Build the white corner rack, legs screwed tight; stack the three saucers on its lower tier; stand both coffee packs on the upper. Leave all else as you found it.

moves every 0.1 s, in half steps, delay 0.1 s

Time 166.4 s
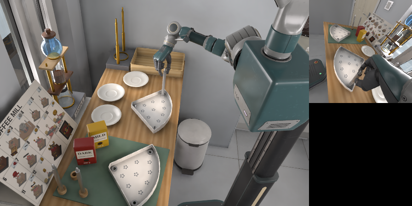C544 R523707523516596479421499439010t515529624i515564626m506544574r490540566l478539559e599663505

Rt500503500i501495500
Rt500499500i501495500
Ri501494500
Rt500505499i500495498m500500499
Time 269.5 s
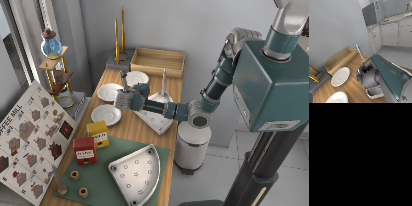C544 R489709496476554581596499529000t515540622i521549625m504554624r488558621l472550609e556695439

hold
R502498499500500500500
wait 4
R503500495t502518493i499490495m500496498r500496498
R504506491500502502500t501500500i500499500m500500501r500500501e500500485
R505506489499502504500t500499500i500501500m500501500r500501500l500501500e499500481
Rt499499500i500502501m500502500r500502500l500502500e500500485
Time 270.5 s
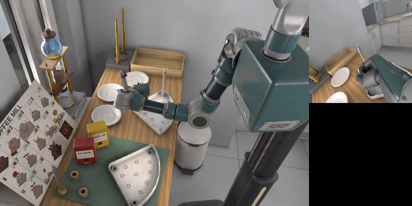C544 R489709496476554581596499528000t517538623i522551626m504554625r488558621l472550609e556695438

R504504493t498499499i499500499m500502499r500502499l500503500
Rt499500499i500505501m500503500r500503500l500504500
Rt498492500i500513500m500509501r500509500l500511500
Rt498484501i500523497m500514501r500511501l501516500
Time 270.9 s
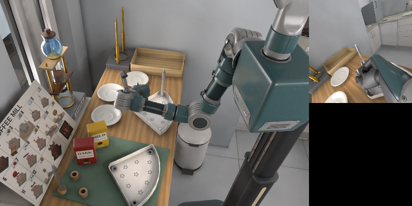C544 R489710496476554580596500528008t516534623i522555627m504558624r488562621l472555609e556695436

Rt498477501i499524497m500518501r500516501l500522500
Rt500487500i499516498
Rt501496500i500506501r500506500l500511500
Ri500500501
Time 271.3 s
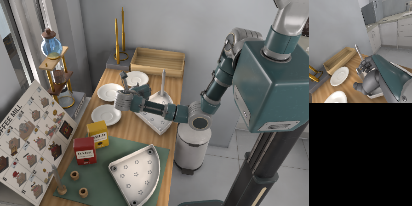C544 R489710495476554580596500528046t515516624i521577624m504575626r488577622l472577609e556695436

hold
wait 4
R502494499
R503488495500498500500
R504478491500496500500
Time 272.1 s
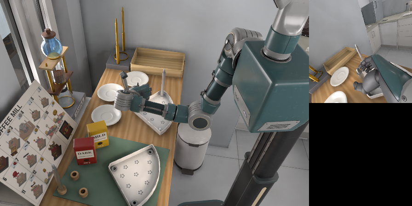C544 R490710495476554581596500528044t515517624i521576625m504576626r488577622l472578609e556695436

R505466487500490500500
R508452485500482500500
R510444484500472500500
R513440483500464500500
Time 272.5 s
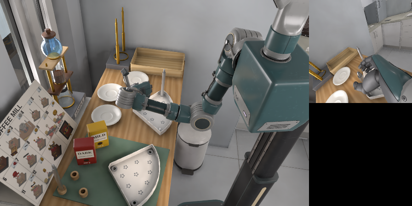C544 R490702493469555578593500537044t515517624i521576625m504576626r488577622l472578609e561696436

R512452486502470500500
R508476492502484500500
R501494496
hold
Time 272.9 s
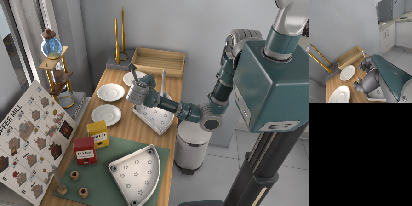C544 R491695490456555571585500552044t515517624i521576625m504576626r488577622l472578609e567697437

hold
R505500503500484500500t500503500i500498500m500497499r499497500l500498500e530504520
R507500506500466500500t500504500m500498500r499496500l500497500
R510502511500452500500t501517497i500492499m500495499l500497500
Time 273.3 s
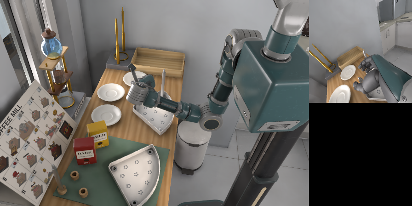C544 R491695491452555568582500558042t515518624i521576625m504575625r488575622l472578609e572698441

R508502510500448502500t500501500i500500501m500500501e590496566
R505502512501446502500t501512498i500493499m500496499e593488581
R503504511502446500500t499493502i500501501m500500501e591480581
R503512511500448500500e589472572
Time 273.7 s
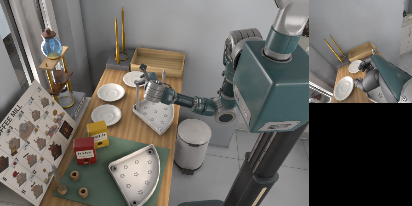C544 R491696492430554547556500583028t516528623i521570625m504572625r487573622l472575609e590696455

R504520509500452500500m500501500e584466569
R503534505500468500500e560472546
R504546501500484500500t500499500e534484519
R500550498e516496500
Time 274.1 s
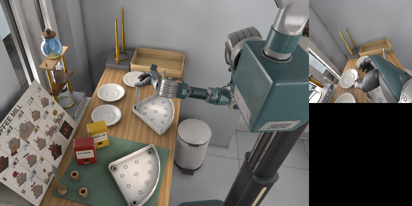C544 R491701493420555526530500595036t515521625i521572626m504572625r487573622l472575609e602691464

R501546496e507500496
R500526498
R502510499
hold
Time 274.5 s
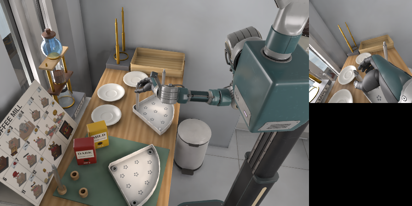C544 R491708493420555525529500596036t515521625i521572626m504572625r487573622l472575609e604691463

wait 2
R497498495t500506500i500494500m500496501r500495500l500495500
R495498495
R495500495t500506500i500493500m500495500r500495500l500495500
Rt500505500i500493500m500494500r500495500l500495500
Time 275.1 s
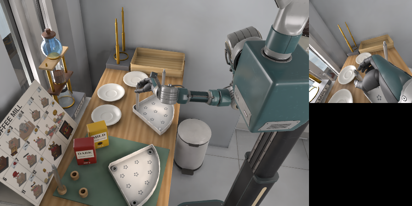C544 R490708493420555525530500596027t515526625i521567626m504569626r487569622l472571609e603691463

Rt500505500i500493500m500494500r500495500l500495500
Rt500505500i500493500m500495500r500495500l500495500
Rt500505500i500493500m500494500r500495500l500494500
Rt500500499i500493499m500494499r500495500l500494500
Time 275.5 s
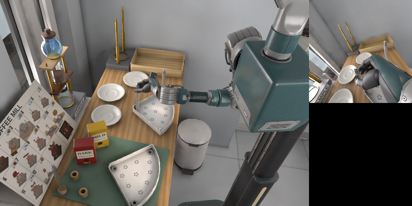C544 R490709493420555525530500596016t515530625i521559626m504562626r487563622l472565609e603691463

Rt500499499i500493499m500494499r500495500l500494500
Ri500498499m500494499r500495500l500494500
Rt500502500i500498499m499500500r500494500l501494500
R501498496t502518496i499492497m500498499r500493500l501494500
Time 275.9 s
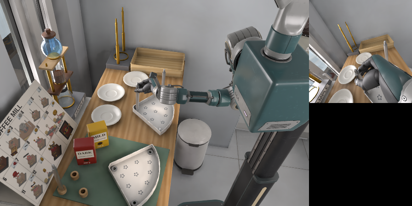C544 R490709493420555525530500595012t515528624i521555626m504557625r487558622l472559609e603691463

Rt504533487i499484493m500494496
Rt505541479i498477489m501489494
Rt505538480
Rt505538480i497476488m501487494r502493497l500498500
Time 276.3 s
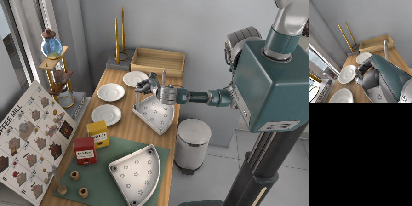C544 R490709492420555525529500596008t515534624i522555626m504558625r487552622l473553609e603691463

R504502499500504502500t505537481
R507504498500508502500
R507506496500516500500r501494497
R508508494500522500500e473510485
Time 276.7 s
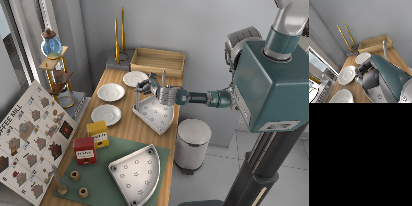C544 R490708492421554527533500595008t515533624i521554626m504557625r488551622l473551609e602692461

R508510494500528500500e464510495
R508510494498530500500e458508504
R508510494498532500500e453510498
R508510492498532500500e454512486
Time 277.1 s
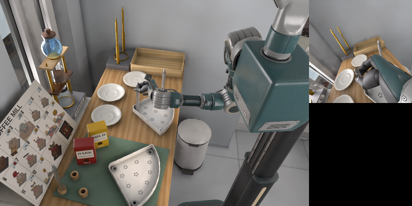C544 R490709493427554542549500587007t515533624i521554625m504557625r487552622l473551609e595694460

R508510492498532500500
R508510492498532500500
R507510489498530500500
R507510489498528500500t504538480i498479490
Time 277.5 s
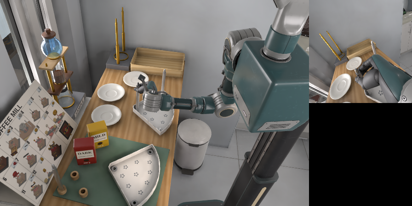C544 R490708493437553556566499575006t516533624i521552625m504557625r487552622l473551609e585696456

R509510490496524499500
R509510490496518499500e475504467
R508508492498510500500e488502474
Ri497482490r501492496
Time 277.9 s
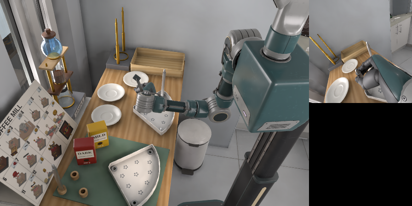C544 R490709493446554564576499565005t516534624i522551625m504557625r487552622l473551609e577698448

hold
hold
hold
R506506493500510502500t503537481i498484492
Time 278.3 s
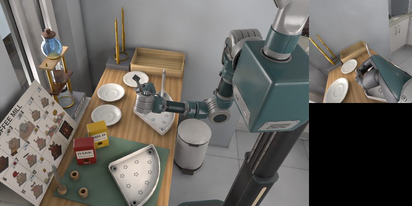C544 R490709493446554564576499564004t516534624i522549624m504556624r487552621l473551609e577698448

R506506493500516502500
R504508493498520501500
R504508491498520501500
R504508491498522501500
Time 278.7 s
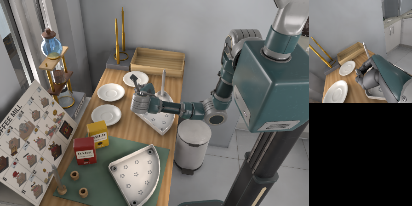C544 R490709493453554570583499556004t515534624i519550624m504556624r486553622l473551609e573698446

R504508491498520501500
R504508491498514500500
R506508491
Rm501488494r503490495
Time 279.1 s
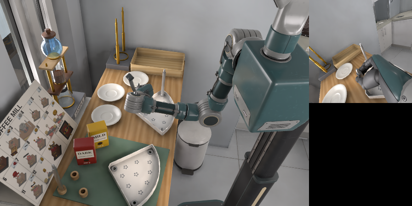C544 R490709493461554574588499547003t515535623i519550624m504556625r486553622l473551609e567697443

hold
R506508491500500502500
Rt503536481r501491496
hold
R506506493498506501500
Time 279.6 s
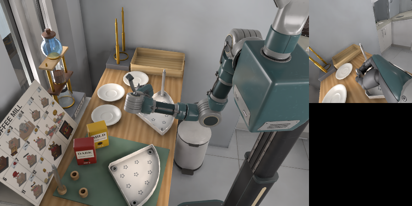C544 R490709493461554574588499547003t515535623i519550624m505556625r487553622l473551609e567697443

R504508493498512501500
R501508494500520502500
R501508494500524502500e460494469
R500508494500524500500e457492464
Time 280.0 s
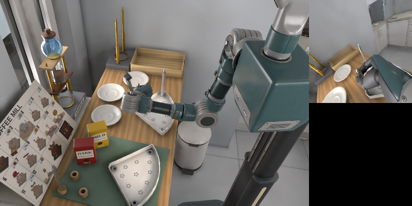C544 R490709493468554578592499539002t515535623i519549624m505556625r486554622l473551609e563697441

R500508494498522501500
R500508494500516502500t503534483i500485493r503489495
R501508494500508502500
hold
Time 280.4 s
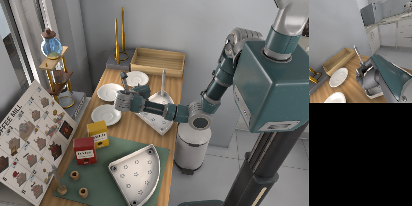C544 R490709493479554581597499526002t515536623i521549624m505556625r487554622l473551609e555695437

hold
R502498499500500500500
Ri498486493r501489495
hold
hold
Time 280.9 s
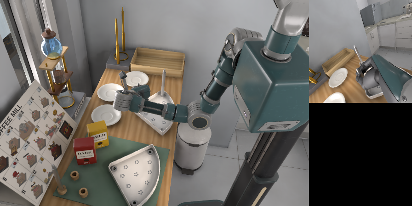C544 R490709493479555581597498526001t515536623i523548624m505556625r487554621l473551609e555695437

R502498499500500500500i497489495
hold
hold
hold
R503500497t502524490i497491496m500491496r502492496
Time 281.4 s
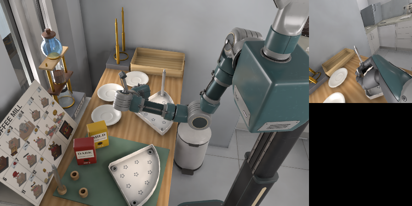C544 R490709494479555581596498526001t515536623i523549624m505556625r486554621l473551609e555695437

R501504494501502504500t500507498i499498499m500497499r501498499
R501506494t500499500i500501500m500501500r500501500l500501500
R501506494t500499500i501501500m500501500r500501500l500502500
R501506496500500502500t499499500i501501500m500502500r500502500l500503500
Rt499499499i500502499m500502499r500502500l500503500
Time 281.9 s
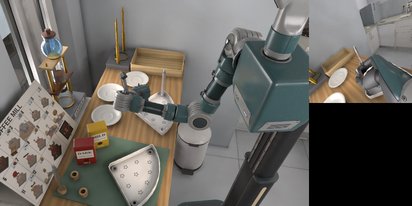C544 R490709493479555581597499526006t516534623i524550624m505558625r486555622l473552609e555695436

Rt499494500i501509500m500506499r500509500l499508500
Rt500487500i500518500m500512499r499516500l500514500
Rt500489501i499518501m499512500r501514500
Rt500495501i498511501m499507501r501507500l500508500
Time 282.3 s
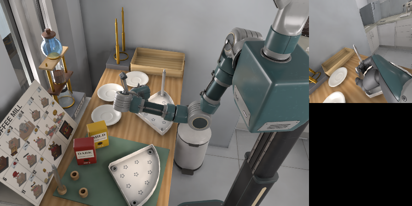C544 R490710493479555581597500526024t515525623i525563624m505566624r486567622l472563610e555695436

Rt500500501i497504501m499501501l500507500
hold
hold
R502496499
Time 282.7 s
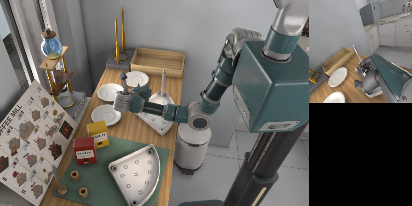C544 R490710493479555581597500526032t515523624i522570625m504570625r487571622l472571610e555695436

R502494499
R502492499
R500492498
hold
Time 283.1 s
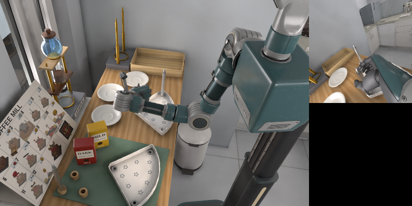C544 R490709493479555581597500526032t515523624i521570626m504570625r487571622l472572609e555695436

hold
hold
R507498498500482500500t500499500i500501500m500502500r500501500l500502500
R508498500499464498500
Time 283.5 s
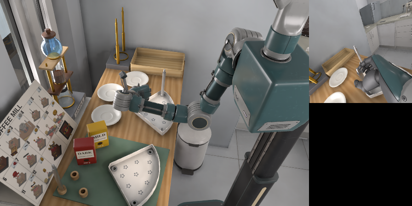C544 R490709493479555581597500526032t515523624i521570626m504570625r487571622l472572609e555695436

R512498501497452495500
R510498502497446495500
R510498502497444495500e591508542
R508498502497444495500e591502556
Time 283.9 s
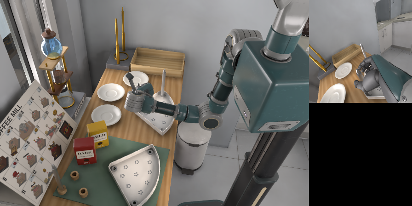C544 R491709493457557570585498553034t515522624i522571626m504572625r487572622l472574610e570698440

R507496504497444495500e588492584
R505496503498444493500e585482594
R505496505496444493500
R505498505495444495500e581470562
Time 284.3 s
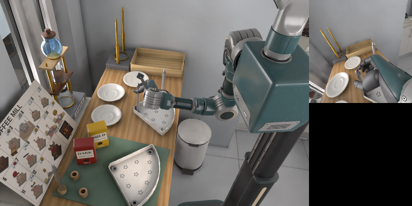C544 R491709493435561544554496584034t515522624i522571626m504572625r487572622l472574609e591695459

R505498503497444495500
R505496503497444495500
R503496505497444495500e565440595
R500496506495444495500
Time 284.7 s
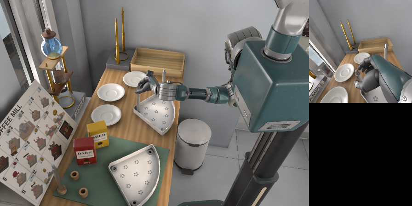C544 R491709492426565519522497598034t515522624i522571626m504572625r487572622l472574609e603689468

R501496504497446495500
R501496504497452495500
R500496500499470498500e516448560
hold
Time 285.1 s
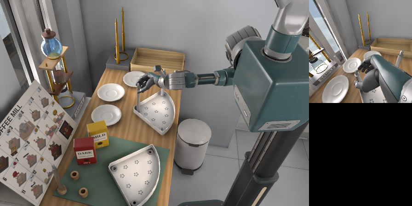C544 R491708493428568487481500598034t515522624i522571626m504572625r487572622l472574609e612673490

hold
hold
R500500498500500500500
hold
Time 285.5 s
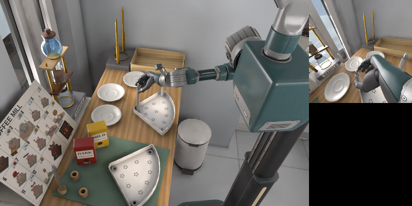C544 R491708492428568485480500598034t515522624i522571626m504572625r487572622l472574609e612673490

hold
hold
R500500498
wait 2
R500500494t500506500i499494500m500495500r500495500l500496500
R501500490
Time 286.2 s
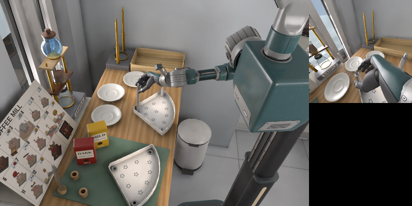C544 R491708492428568485480500598033t515523624i521570626m504571625r487571622l472573610e612673490

Ri500494500m500495500r500495500l500496500
Rt500505500i500494500m500494500r500495500l500495500
Rt500504500i500494500m500495500r500495500l500495500
R500500498t500504500i500494500m500494500r500495500l500494500
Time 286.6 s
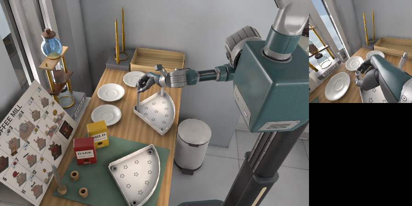C544 R491708491428568485480500598018t515530625i521562626m504564626r487564622l472567610e612673490

Rt500505500i500494500m500494500r500495500l500494500
Rt500499500i500494500m500494500r500495500l500494500
Rm500494500r500495500l500494500
Ri500499499m500494499r500495500l500494500
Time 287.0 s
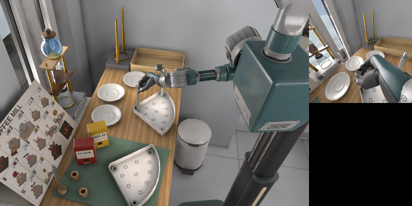C544 R492708491428568485480500598013t515530625i521558626m504558626r487559622l472561610e612673490

Rt501509498i500494498m500498499r500493500l500492500
Rt502526491i499486495m501495497r500493500
R501502494500504500500t503533487i499482493m501494496
R503504495500508500500m501492496
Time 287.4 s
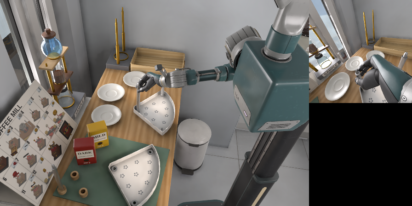C544 R491709491428568485480500598009t515532624i521556626m504556625r487551622l472553610e612673490

R505504495500516500500i498481492m500491496
R507506498500522500500t503531486i496479491m500489495
R507508496500528498500t504534483i496477489m501488494
R507508496500530498500t505537481i496474488m501487494e480536456
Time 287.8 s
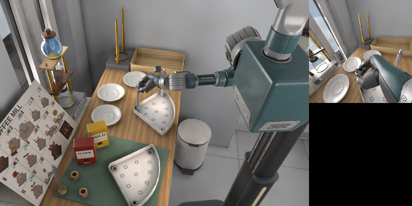C544 R492709491427568493491500600008t516534624i524556626m503557625r487550622l472552610e611678484

R507508498500530498500t505537481i495474487
R507508498499530498500i497472486m501486493
R509510498499530498500
R508510500499528498500
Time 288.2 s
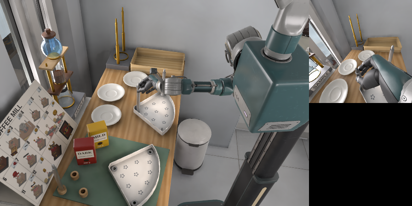C544 R492709491427568510513500599007t514535623i523557627m505558626r487550622l472552610e605687473

R508510500500524498500
R508510500500520498500
hold
hold
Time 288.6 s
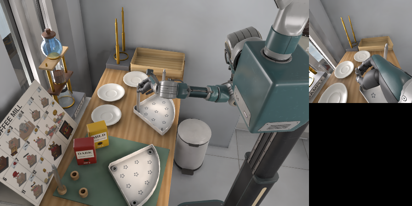C544 R492709491429568518525500597007t514536623i523557627m506558626r487550622l472552610e601690468

hold
R510510502500512498500t508535482m499484492e488508489
R508510500500522498500e475516475
R508510500499528498500e467520467
R508510500499526498500
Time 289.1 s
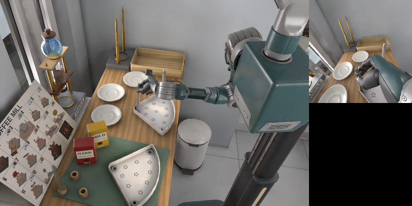C544 R492708491430567524533500594007t514535623i523557627m503557626r487550622l472552610e597693463

R508510502500518498500
R510510502500510498500
Rt510535482i496471485
R509510504
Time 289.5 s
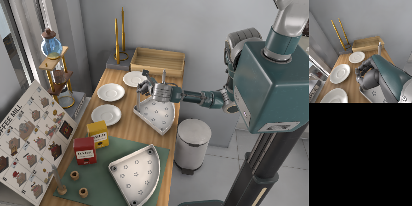C544 R492708491433567530541500591007t513536623i523557627m502557626r487550622l472552610e594694460

hold
R509510504500506498500
R510510502500510498500
R508510502499514498500
R508510502499514498500i496470484e484502500
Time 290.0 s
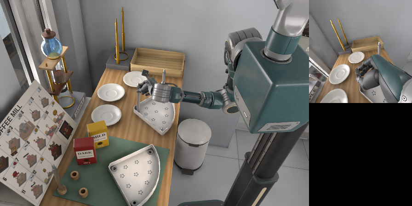C544 R492708491434567532544500590006t513536623i523557627m502557626r487550622l472552610e592695459

R508510502500512498500e488500507
R509510504
hold
Rt511534483m503485492
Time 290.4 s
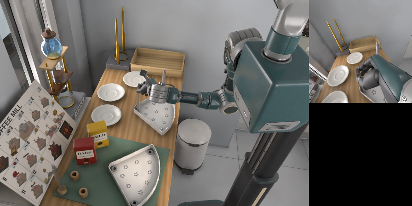C544 R492708491435567535548500588006t513536623i522558627m502557626r487550622l472552610e591695460

hold
Rt509526489i497476489m502488494
R505508505500496498500t501510497i499492497m500497498
R502508507500488498500t498501499i500501500m499502500r500501500l500501500
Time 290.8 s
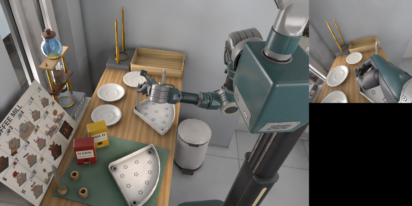C544 R492709491435568535548500588007t515535623i522558627m504556625r487550622l472552610e591695460

R502508507500482498500t498500500i500501500m499503501r500502500l500502500
R500504506500482500500t498500499i500502500m499504501r500503500l500503500
R500496502500484500500t499500499i500503500m498504500r500503500l500503500
R502492499500488500500t500498499i500507499m499506499r500507500l500506500
